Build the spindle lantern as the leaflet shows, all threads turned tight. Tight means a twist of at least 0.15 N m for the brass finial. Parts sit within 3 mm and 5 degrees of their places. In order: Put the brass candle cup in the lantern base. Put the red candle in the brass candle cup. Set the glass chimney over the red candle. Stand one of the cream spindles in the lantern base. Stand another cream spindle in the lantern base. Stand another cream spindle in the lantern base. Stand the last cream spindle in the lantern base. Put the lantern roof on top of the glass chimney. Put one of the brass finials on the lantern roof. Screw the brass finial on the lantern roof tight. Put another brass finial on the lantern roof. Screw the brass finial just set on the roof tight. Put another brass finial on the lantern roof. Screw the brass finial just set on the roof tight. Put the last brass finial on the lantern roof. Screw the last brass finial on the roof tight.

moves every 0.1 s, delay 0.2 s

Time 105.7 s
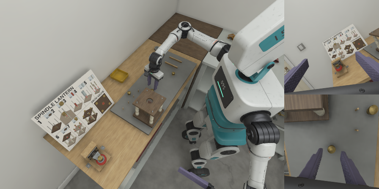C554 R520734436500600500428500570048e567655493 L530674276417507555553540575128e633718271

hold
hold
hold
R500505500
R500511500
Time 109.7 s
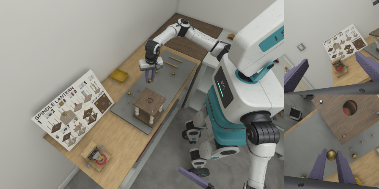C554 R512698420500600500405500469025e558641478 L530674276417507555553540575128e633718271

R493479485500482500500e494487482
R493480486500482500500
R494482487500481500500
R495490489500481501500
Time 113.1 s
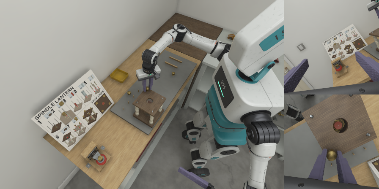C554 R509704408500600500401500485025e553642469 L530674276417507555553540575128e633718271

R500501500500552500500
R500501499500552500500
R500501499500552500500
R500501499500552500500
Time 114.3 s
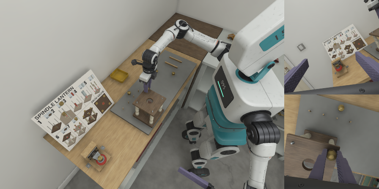C554 R509704408500600500563500578025e555637468 L530674276417507555553540575128e633718271

R500501500500552500500
R500501500500552500500
R500501500500549500513
R500501500500530500500
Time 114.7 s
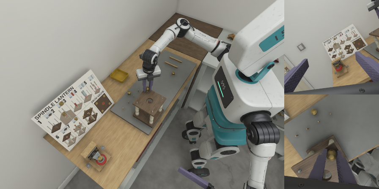C554 R509704408500600500600500510025e555634468 L530674276417507555553540575128e633718271

R500501500500510500500
hold
R500500500500496500500
R500500500500478500500
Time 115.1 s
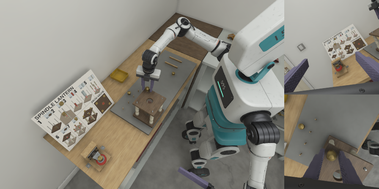C554 R509705408500600500596500473038e555633467 L530674276417507555553540575128e633718271

R500500500500458500500
R500500500500449500500e499504501
R500500500500447500500
R499499500500447500500
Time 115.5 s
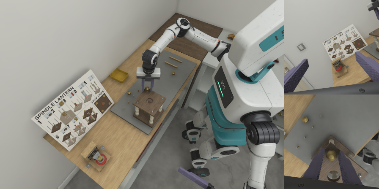C554 R509705408500600500599500516038e555635468 L530674276417507555553540575128e633718271

R499500500500447500500
R500500500500448500500
R500500500500448500500
R500500500500447500500
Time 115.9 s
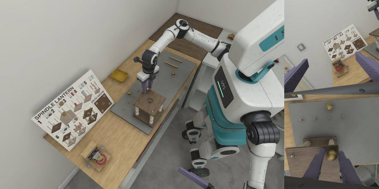C554 R509705408500600500557500582038e554638468 L530674276417507555553540575128e633718271

R500501500500447500500
R500500500500447500500e500502501
R500500500500448500500
R500500500500448500500
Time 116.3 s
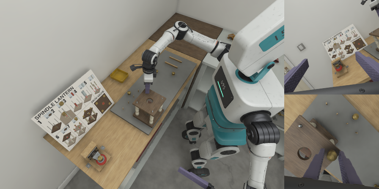C554 R509705408500600500480500598038e554640468 L530674276417507555553540575128e633718271

R500500500500447500500
R500500500500447500500
R500500500500448500500
R500501500500448499500
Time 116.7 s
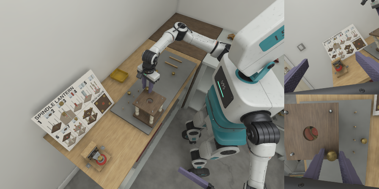C554 R509705408500600500415500553038e553642469 L530674276417507555553540575128e633718271

R500500500500447499500e500501500
R500500500500447500500
R500500500500447500500
R500500500500448500500
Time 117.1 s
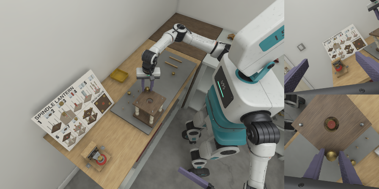C554 R509705408500600500403500475038e553643469 L530674276417507555553540575128e633718271

R500500500500448500500
R500500500500447500500
R500500500500447500500
R500500500500448500500
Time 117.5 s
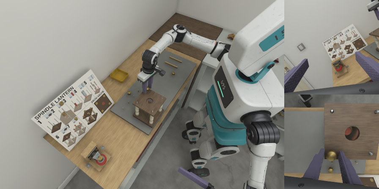C554 R509705408500600500451500413038e553645469 L530674276417507555553540575128e633718271

R500500500500448500500
R500500500500447500500e500500500
R500500500500451500500
R500500500500470500500
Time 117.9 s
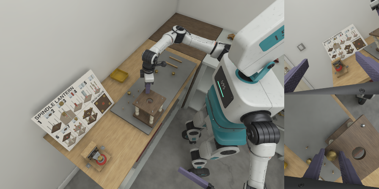C554 R509705408500600500528500404038e553647469 L530674276417507555553540575128e633718271

R500500500500490500500
hold
hold
R500500500500500500479
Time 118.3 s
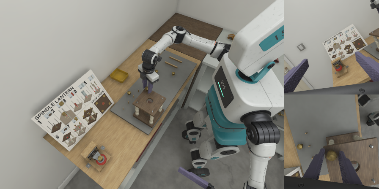C554 R509705408500600500561500421038e553647469 L530674276417507555553540575128e633718271

hold
hold
hold
hold
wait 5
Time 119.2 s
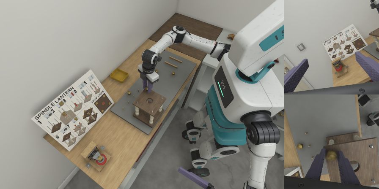C554 R509705408500600500561500421026e553647469 L530674276417507555553540575128e633718271

R500500500500512500500
R500500500500533500500
R500500500500548500500
R500500500500552500500
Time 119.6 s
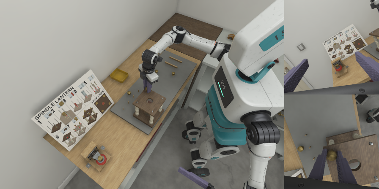C554 R509705408500600500541500409026e553647469 L530674276417507555553540575128e633718271

R500500500500553500500
R500500500500553500500e501494500
R500500500500552500500
R500500500500552499500
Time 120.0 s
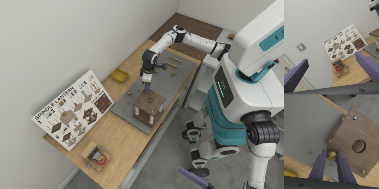C554 R509705408500600500463500407026e553645469 L530674276417507555553540575128e633718271

R500500500500553499500
R500500499500553500500
R500500499501553500500
R500500499500553500500
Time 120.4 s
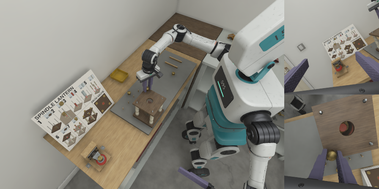C554 R509705408500600500407500462026e553644469 L530674276417507555553540575128e633718271

R500500499500552500500e502494501
R500500499500552500500
R500500499500553500500
R500500499500553500500
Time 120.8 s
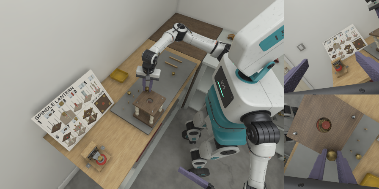C554 R509705408500600500409500541026e553642469 L530674276417507555553540575128e633718271

R500500499500553500500
R500500499500553500500
R499500499500552500500e502493500
R499500500500552500500
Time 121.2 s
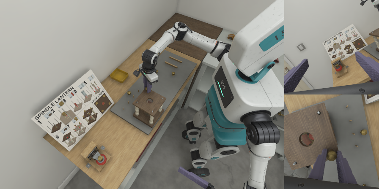C554 R509705408500600500467500594026e554641469 L530674276417507555553540575128e633718271

R499500500500553500500
R499500500500553500500
R499500500500553500500
R500500500500553500500
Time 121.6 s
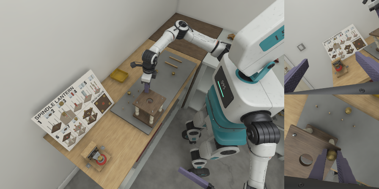C554 R509705408500600500545500589026e554638468 L530674276417507555553540575128e633718271

R500500500501552500500
R500501500501552500500e501491496
R500501500500553500500
R500501500500553500500
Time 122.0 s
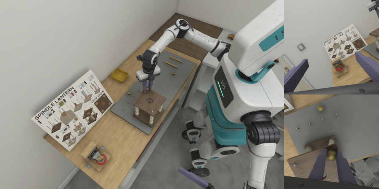C554 R509705408500600500595500530026e555635468 L530674276417507555553540575128e633718271

R500501500500541500512
R500501500500519500500
hold
hold
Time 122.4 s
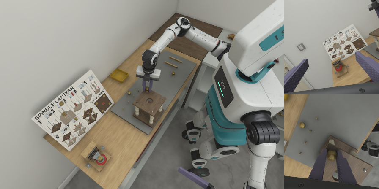C554 R509705408500600500596500473026e555633467 L530674276417507555553540575128e633718271

R500500500
R500499500500500500500
R500499500500488500500
R500500500500467500500
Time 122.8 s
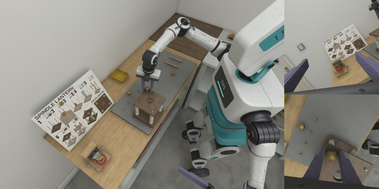C554 R509705408500600500596500473038e555633467 L530674276417507555553540575128e633718271

R500501500500452500500
R500500500500448500500
R499499500500447500500
R500500501500447500500
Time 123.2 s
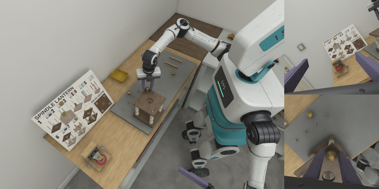C554 R509705408500600500594500535038e555636468 L530674276417507555553540575128e633718271

R500501500500447500500
R500500500500448500500e499502499
R500500500500448500500
R500500500500447500500
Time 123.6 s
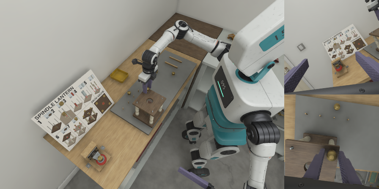C554 R509705408500600500539500592038e554638468 L530674276417507555553540575128e633718271

R500501500500447500500
R500500500499448500500
R500500500500448500500
R500500500500447500500
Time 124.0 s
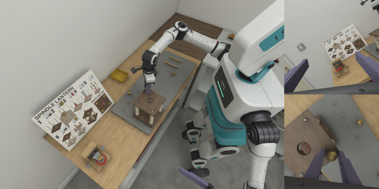C554 R509705408500600500461500592038e554641469 L530674276417507555553540575128e633718271

R500500500500447500500
R500500500500448500500e500500500
R500500500500447500500
R500500500500447500500
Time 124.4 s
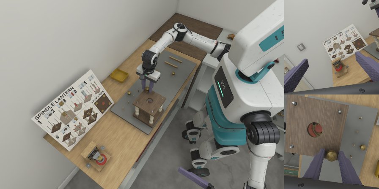C554 R509705408500600500406500535038e553642469 L530674276417507555553540575128e633718271

R500500500500448500500
R500500500500448500500
R500500500500447500500
R500500500500447500500
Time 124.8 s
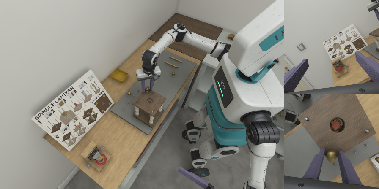C554 R509705408500600500410500457038e553644469 L530674276417507555553540575128e633718271

R500500500500447500500
R500500500500448500500
R500500500500448500500
R500500500500447500500e500500500
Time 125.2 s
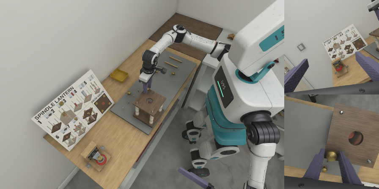C554 R509705408500600500469500405038e553646469 L530674276417507555553540575128e633718271

R500500500500447500500
R500500500500448500500
R500501500501460500500
R500500500501481500500
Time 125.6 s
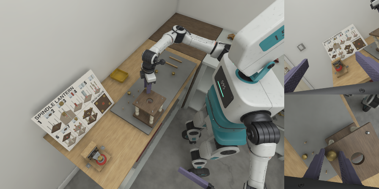C554 R509705408500600499547499412038e553647469 L530674276417507555553540575128e633718271

R500499500500495500500
hold
hold
R500501500500500500480
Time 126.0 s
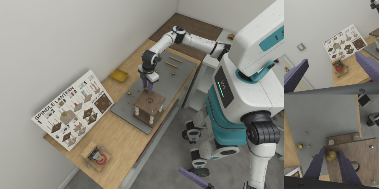C554 R509705408500600500562500421038e553647469 L530674276417507555553540575128e633718271

hold
R500500500
hold
hold
hold
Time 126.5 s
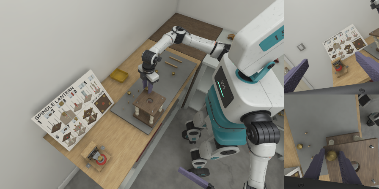C554 R509705408500600500562500421027e553647469 L530674276417507555553540575128e633718271

R500500500500512500500
R500500500500534500500
R500500500500548500500
R500500500500552500500
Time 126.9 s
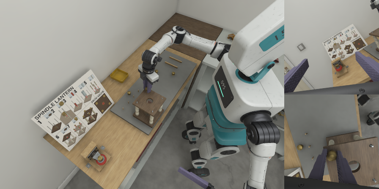C554 R509705408500600500549500413025e553647469 L530674276417507555553540575128e633718271

R500500500500553500500e501494500
R500500500500553500500
R500500500500553500500
R500500500500552500500
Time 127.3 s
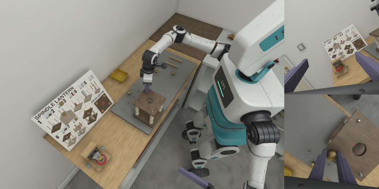C554 R509705408500600500472500404025e553645469 L530674276417507555553540575128e633718271

R500500500500552500500
R500500500500553500500
R500500500500553500500
R500500500500553500500
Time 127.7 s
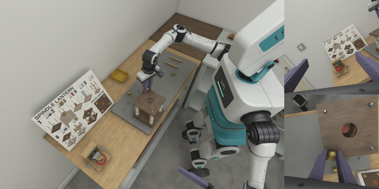C554 R509705408500600500412500453025e553644469 L530674276417507555553540575128e633718271

R500500499500553500500e501493499
R500500499500552499500
R500500500500552499500
R500500500500553500500
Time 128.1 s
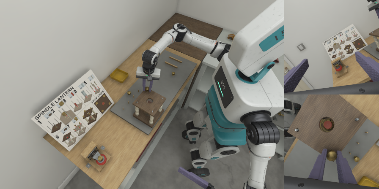C554 R509705408500600500405500532025e553642469 L530674276417507555553540575128e633718271

R500500500500553500500
R500500500500553500500
R500500500500553500500
R500500500500552500500e501493499
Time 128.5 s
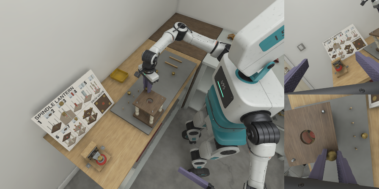C554 R509705408500600500457500590025e554641469 L530674276417507555553540575128e633718271

R500500500500552500500
R500500500500553500500
R500500500500553500500
R500500500500553500500
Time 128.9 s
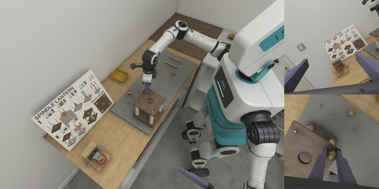C554 R509705408500600500535500594025e554638469 L530674276417507555553540575128e633718271

R500500500500553500500
R500500500500552500500e501492497
R500500500500552500500
R500500500500553499500
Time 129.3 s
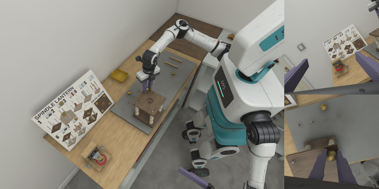C554 R509705408500600500592500539025e555636468 L530674276417507555553540575128e633718271

R500500500500541499513
R500500500500519500500
hold
hold
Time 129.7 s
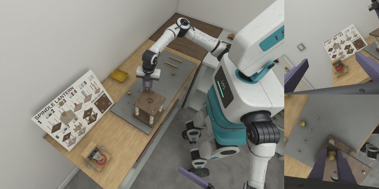C554 R509705408500600500597500474025e555634468 L530674276417507555553540575128e633718271

hold
hold
R500500500500488500500
R500500500500467500500
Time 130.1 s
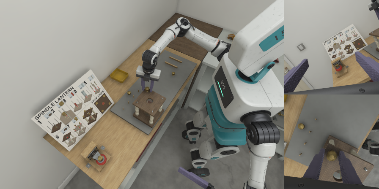C554 R509705408500600500596500473038e555634468 L530674276417507555553540575128e633718271

R500501500500452500500
R500500500500448500500
R500500500500448500500
R500500500500447500500
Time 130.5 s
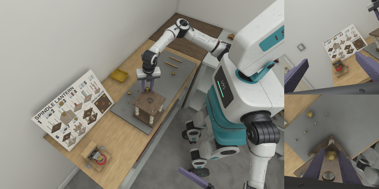C554 R509706408500600500593500535038e555637468 L530674276417507555553540575128e633718271

R500500500500447500500e500502501
R500500500500448500500
R500500500500448501500
R500501500500447500500
